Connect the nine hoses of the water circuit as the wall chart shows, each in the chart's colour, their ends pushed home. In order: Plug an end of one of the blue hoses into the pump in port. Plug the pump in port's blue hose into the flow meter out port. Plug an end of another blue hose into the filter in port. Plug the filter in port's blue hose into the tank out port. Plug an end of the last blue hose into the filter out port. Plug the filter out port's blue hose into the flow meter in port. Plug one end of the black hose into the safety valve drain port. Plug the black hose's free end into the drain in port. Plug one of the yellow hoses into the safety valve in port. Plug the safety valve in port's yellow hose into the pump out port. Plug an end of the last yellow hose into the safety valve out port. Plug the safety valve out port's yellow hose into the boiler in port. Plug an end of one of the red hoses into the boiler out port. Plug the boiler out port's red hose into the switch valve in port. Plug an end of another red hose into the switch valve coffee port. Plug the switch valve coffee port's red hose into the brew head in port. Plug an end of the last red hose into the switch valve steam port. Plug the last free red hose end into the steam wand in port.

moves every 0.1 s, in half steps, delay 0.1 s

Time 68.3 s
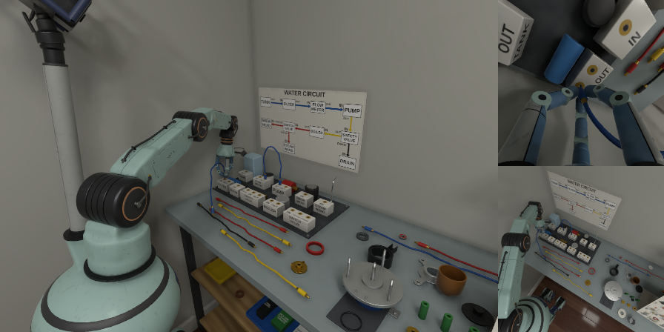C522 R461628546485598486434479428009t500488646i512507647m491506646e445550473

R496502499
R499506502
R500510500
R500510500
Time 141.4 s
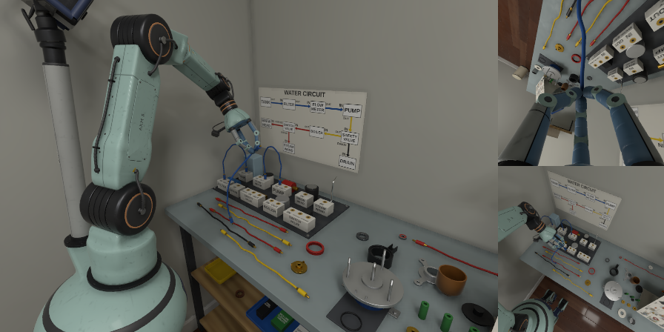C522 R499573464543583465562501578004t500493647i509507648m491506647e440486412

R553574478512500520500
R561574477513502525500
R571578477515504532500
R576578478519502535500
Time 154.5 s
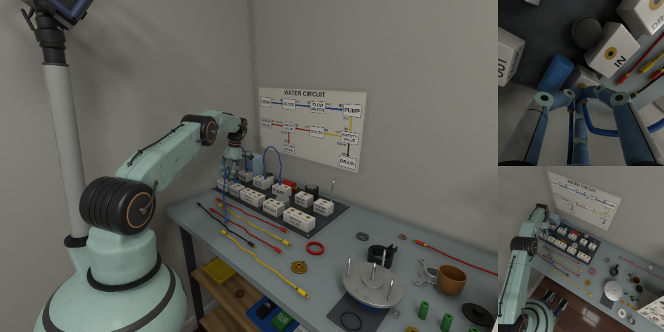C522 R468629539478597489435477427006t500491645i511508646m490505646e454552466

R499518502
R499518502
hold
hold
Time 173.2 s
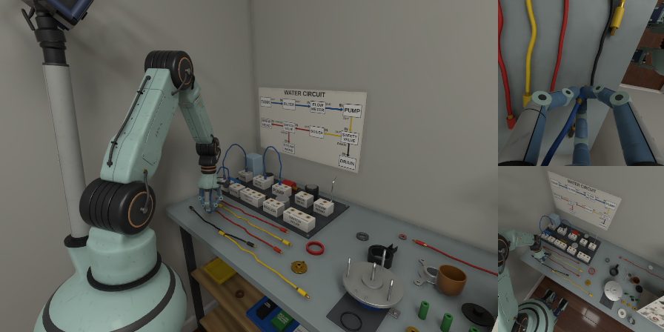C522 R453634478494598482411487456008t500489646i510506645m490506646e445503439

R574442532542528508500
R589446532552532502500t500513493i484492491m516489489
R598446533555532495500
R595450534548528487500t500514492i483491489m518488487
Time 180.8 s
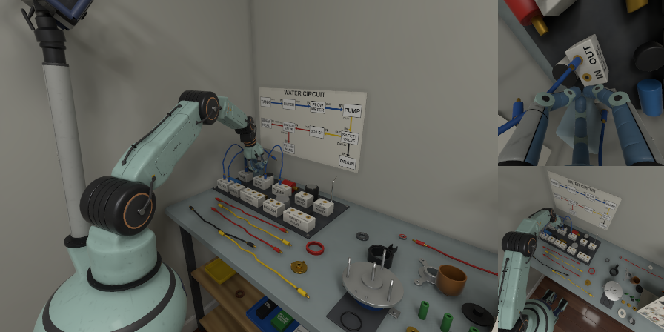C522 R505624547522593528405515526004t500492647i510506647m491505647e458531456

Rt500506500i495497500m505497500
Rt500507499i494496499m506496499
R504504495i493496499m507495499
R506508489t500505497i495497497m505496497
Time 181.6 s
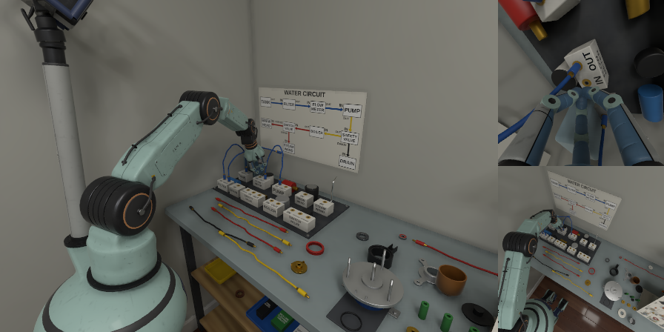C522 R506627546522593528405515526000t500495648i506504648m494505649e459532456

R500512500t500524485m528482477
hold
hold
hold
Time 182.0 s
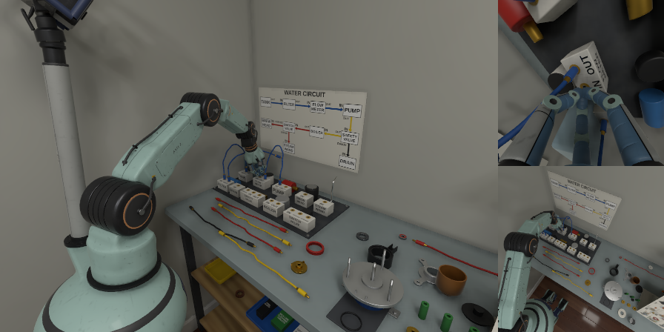C522 R506629546523593528405515526000t500496648i506505648m495505649e459533456

hold
hold
Rt500523485
Rt500514490i481488485m519487484
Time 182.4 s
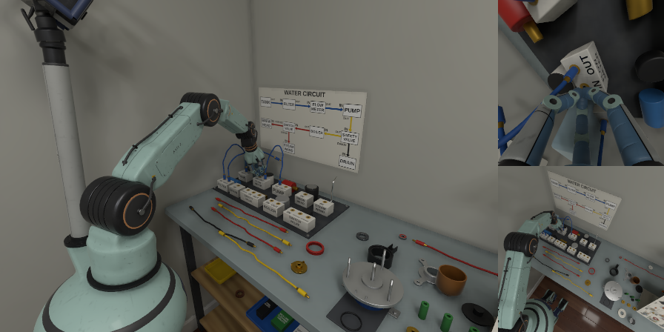C522 R505629546523593528405515526000t500496648i506505648m495505649e459533456

Rt500498496i497497494m503496494
Rt500487498i509504498m491503497
R502500501t500486499i510505499m490505499
R502498501t500486500
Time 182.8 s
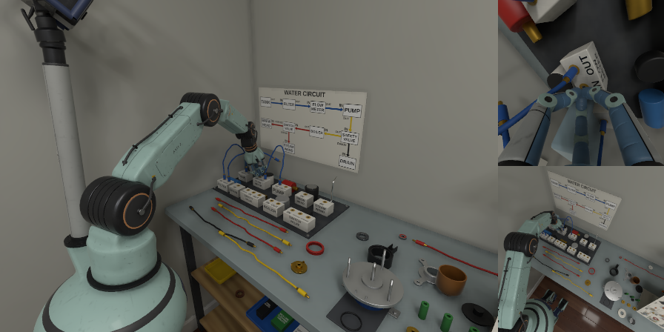C522 R505629546522593527405515526000t500492646i507504646m493504646e459533456

Rt500488501
Rt500489502
hold
R507492501t500492502
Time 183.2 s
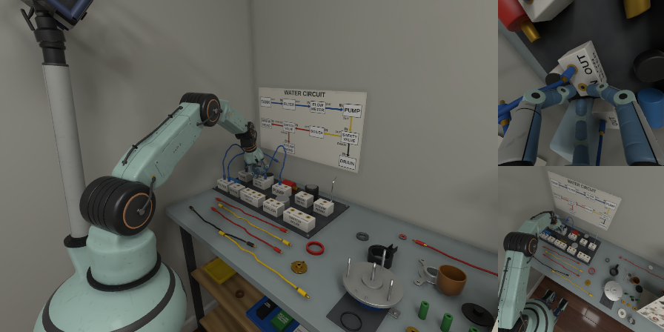C522 R505630546522594527405515527020t500482645i516509646m485509647e459533456

R507486501t500493502
R506478502
R504474501t500495502
R503482500t500496502
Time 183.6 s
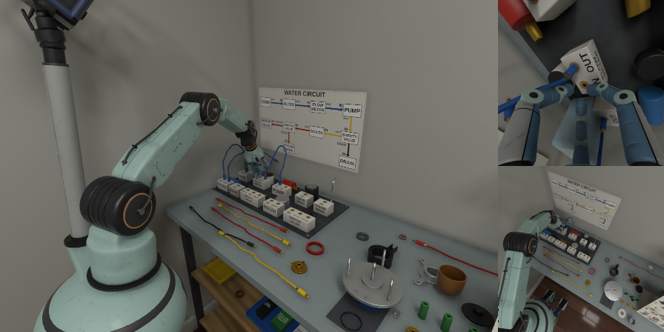C522 R505627546522593528405515527023t500479646i516509646m484509647e459532456

Rt500498502
R503498500t500500501
Rt500501501
Rt500501500
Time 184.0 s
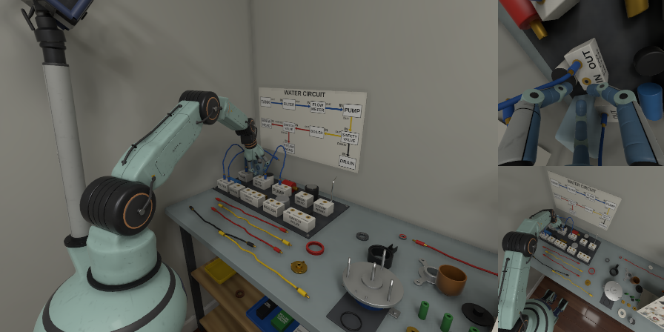C522 R505625546522593528405515526024t500477648i516509646m484509647e459531456

Rt500501500
Rt500501499
Rt500501499
Rt500501499
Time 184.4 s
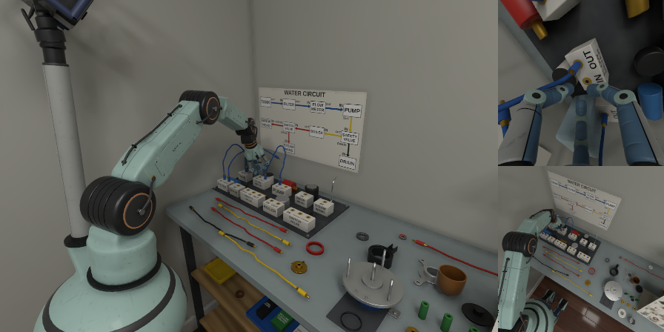C522 R505625546522593528405515526022t500480647i516509646m484509647e459531456

Rt500501500
hold
hold
hold
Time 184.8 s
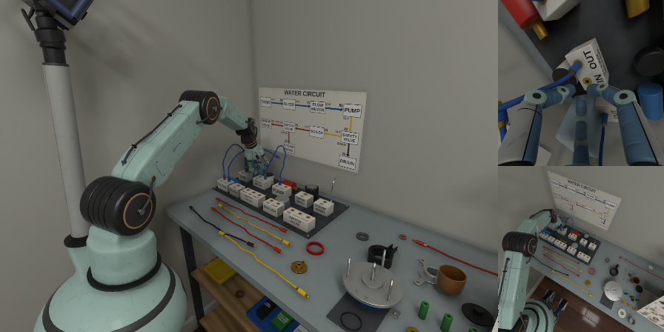C522 R506625546522593528405515526021t500482647i516509646m484509647e459531456

hold
hold
R500496500
R498488499
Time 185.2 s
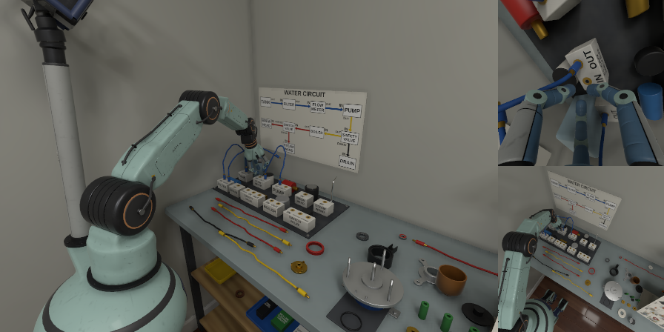C522 R506625546523593528405515526021t500482647i516509646m484509647e459531456

R496476499
R494468498
R494462498t500499500
R494458498
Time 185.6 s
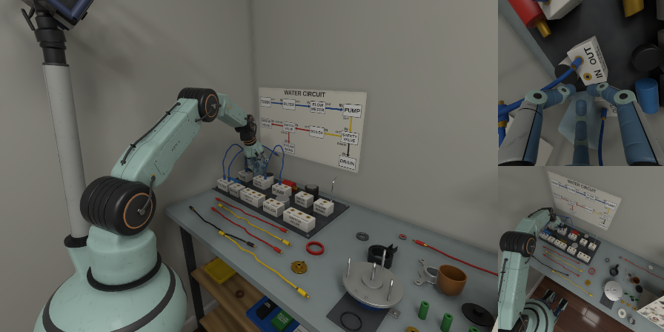C522 R505621546522593528405515526020t500482647i516509646m484509647e458528454

R494454498t500499500
R495454496
R495454496
R497460498
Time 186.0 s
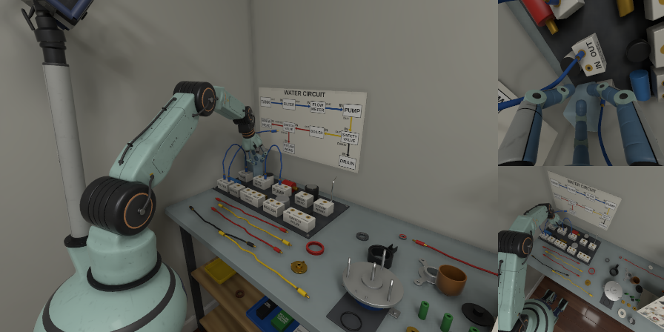C522 R503611545522593528405515526021t500481647i516509646m484509647e457523452

R498470499
R498480499t500501500
R498490499
hold
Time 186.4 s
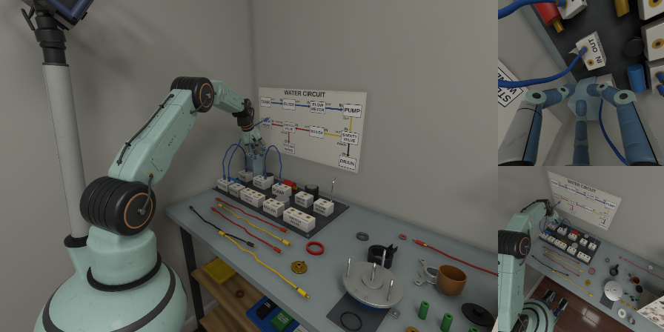C522 R503604545522593528405515526021t500481647i516509646m484509647e456520450

hold
hold
hold
hold
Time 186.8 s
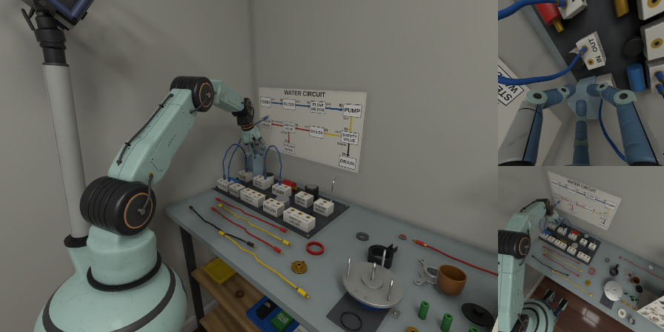C522 R503604545522593528405515526021t500482647i516509646m484509647e456520450

hold
R496500492498504503500
R490502480495510506500
R485504463490518510500
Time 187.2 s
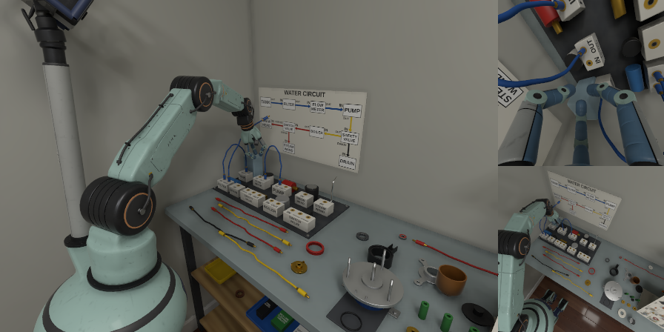C522 R502604544522594526405514528021t500482647i516509646m484509647e456520450

R481504450486524515500
R476506440485528516500
R474508439486532517500
R471510439489538517500
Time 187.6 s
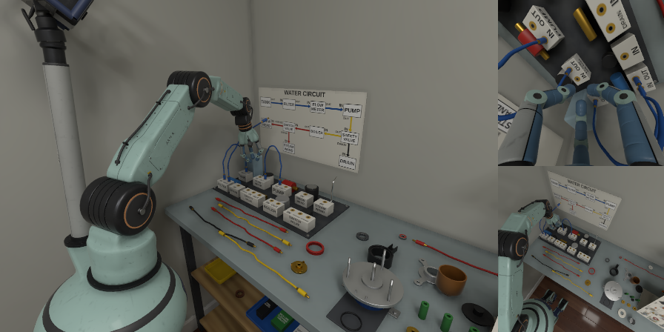C522 R497605532515598514411508544021t500482647i516509646m484509647e455516448

R468514440489544517500
R464514442492546517500
R465516445493548515500
R462518448495550513500
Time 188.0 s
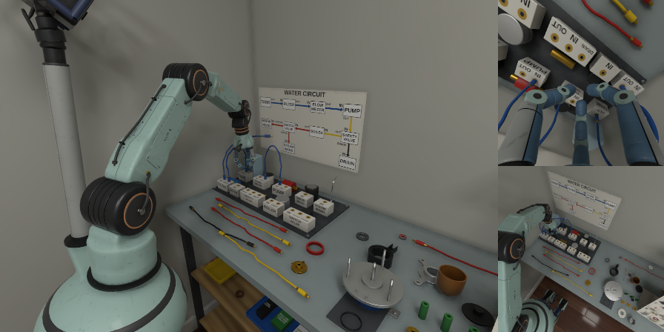C522 R490608519506600505429501570021t500482647i516509646m484509647e454511443

R457518454494552511500
R450520461495554506500
R445522467498556503500
R443522473499556502500
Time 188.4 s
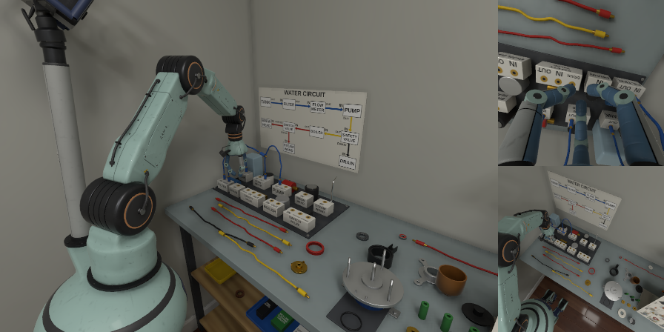C522 R480613509500600500463500593021t500482647i516509646m484509647e452506440

R449520478499550502500
R460516484502538501500
R473510489502524501500
R487506495500512500500
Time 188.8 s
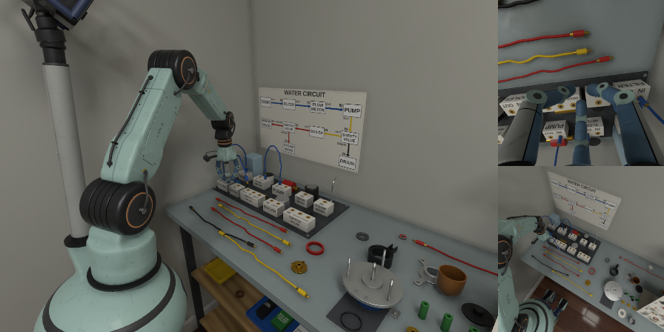C522 R470616505500600500495500600021t500482647i516509646m484509647e448503438

hold
hold
hold
hold
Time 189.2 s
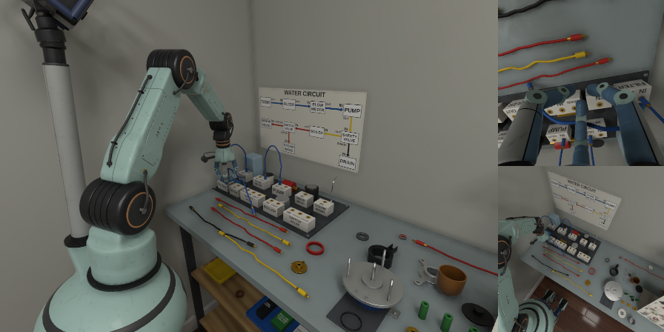C522 R469617505500600500498500600021t500482647i516509646m484509647e447502437

hold
hold
hold
hold
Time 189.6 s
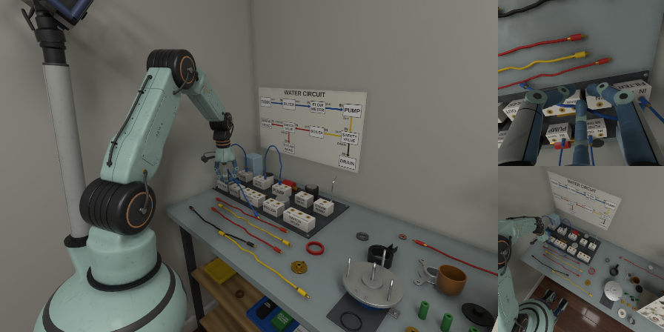C522 R469617505500600500498500600021t500482647i516509646m484509647e447502437

hold
hold
hold
hold
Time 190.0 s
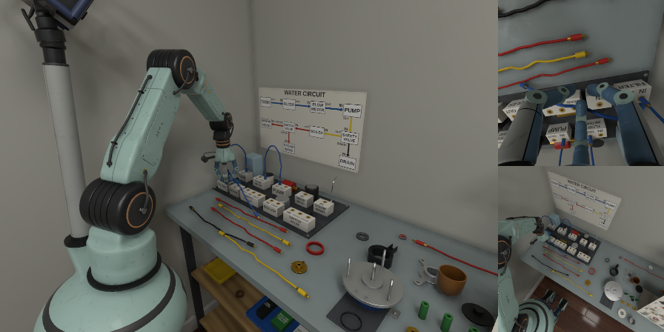C522 R469617505500600500498500600021t500482647i516509646m484509647e447502437

hold
hold
hold
hold
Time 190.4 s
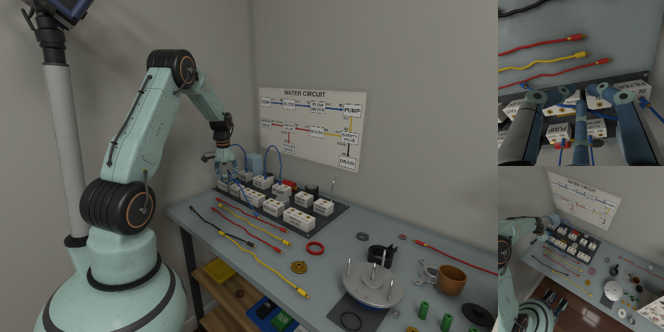C522 R469617505500600500498500600021t500482647i516509646m484509647e447502437

hold
hold
hold
hold
hold
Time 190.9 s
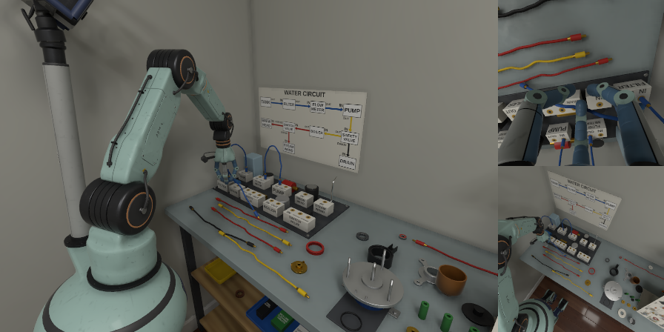C522 R469617505500600500498500600021t500482647i516509646m484509647e447502437

hold
hold
R502500494497490498500t500498500i501501500m498501500
R504504485494478495500
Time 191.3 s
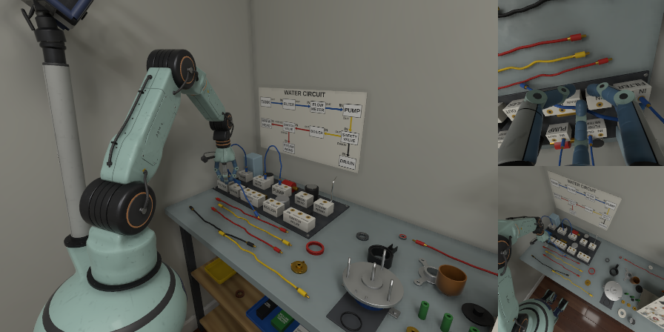C522 R469617505500600500498500600021t500482647i516509646m484509647e447502437

R507506472490460490500
R508508463487444487500
R509510456483434486500
R510512455480430487500
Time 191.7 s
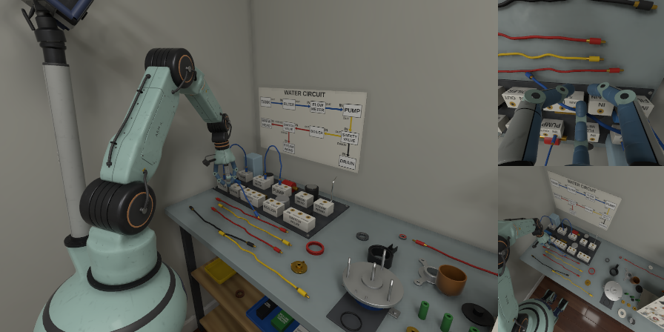C522 R470618499507600495470507595024t500480647i517510646m483510647e446501437

R510512455477428487500
R512512456476428489500
R516512457473430489500
R522512459472430491500
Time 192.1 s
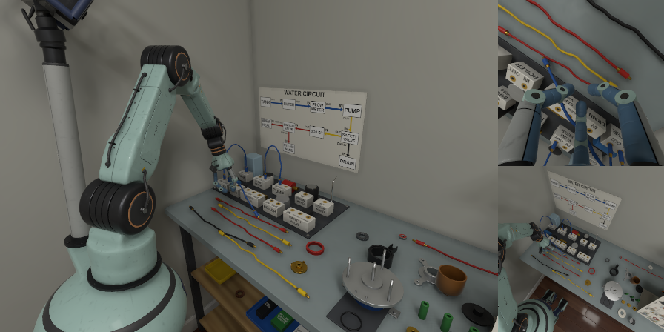C522 R473621489522597487427525564024t500480647i517510646m483510647e444500436

R528512464471430492500
R536514467469430491500
R539514470468432493500
R538514471467434494500
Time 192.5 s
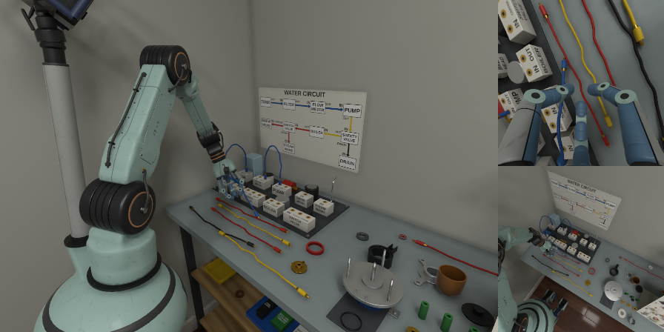C522 R480623480536591482409539512024t500480647i517510646m483510647e444500436

R539514470465434496500
R539516472465436496500
R535524484470448497500
R530534498477462497500
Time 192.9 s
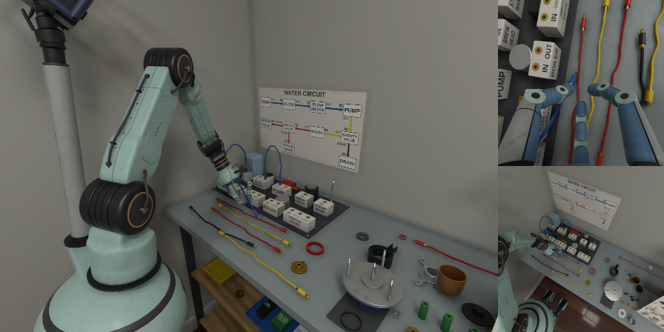C522 R489626474549585480418537457024t500480647i517510646m483510647e446501437

R522542514486478499500
R515542527494490498500
R508530526
R504516518500500500500
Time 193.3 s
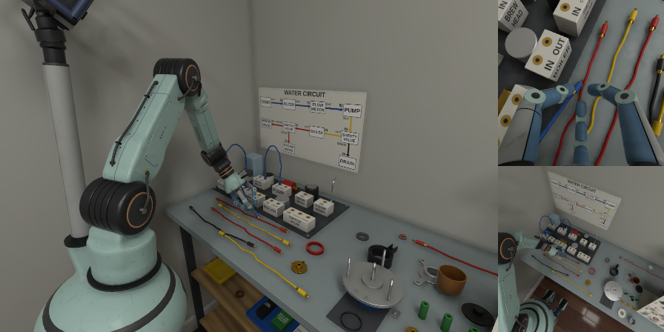C522 R494635476554582480428531438024t500480647i517510646m483510647e449509444

R501506508
hold
hold
hold
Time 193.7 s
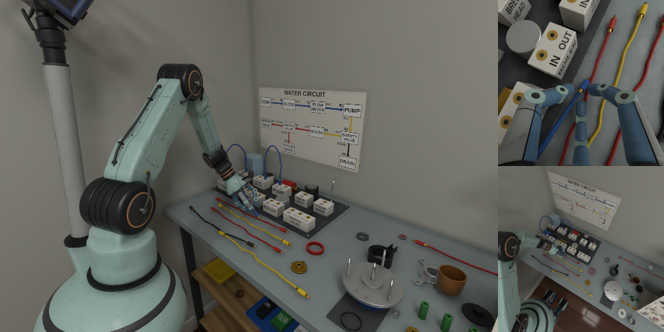C522 R494637479554582480428531438024t500480647i517510646m483510647e449511446

hold
R502506501
R503510502
R505512504502500501500
R505510504
